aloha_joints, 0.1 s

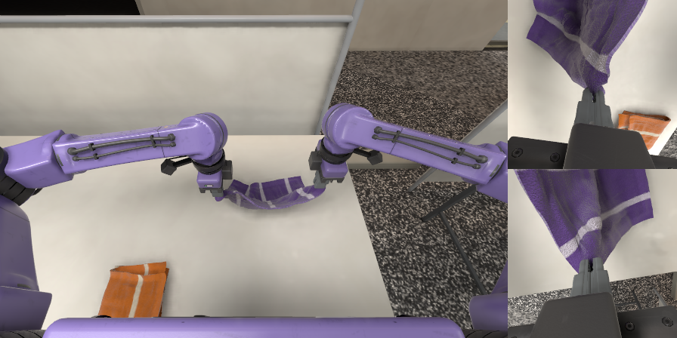R joints 91 55 88 118 -57 -107 7, 440 -179 1016, 1 0 -100, 100 0 1, 4. L joints 91 41 88 118 -56 -107 21, 414 95 1015, 0 0 -100, -100 -1 0, 2. Torso joints 816. Base. Head 0 54. Camera 123 0 1522, 58 0 -81, 0 -100 0
[1.586, 0.715, 1.531, 2.056, -0.985, -1.866, 0.369, 0.03, 1.590, 0.952, 1.528, 2.057, -0.986, -1.860, 0.123, 0.04, 0.816, 0.000, 0.000, 0.000, -0.001, 0.950]

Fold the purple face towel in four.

[1.675, 0.772, 1.550, 2.117, -0.859, -1.923, 0.403, 0.00, 1.673, 0.978, 1.549, 2.141, -0.860, -1.937, 0.221, 0.06, 0.816, 0.000, 0.000, 0.000, -0.003, 0.950]
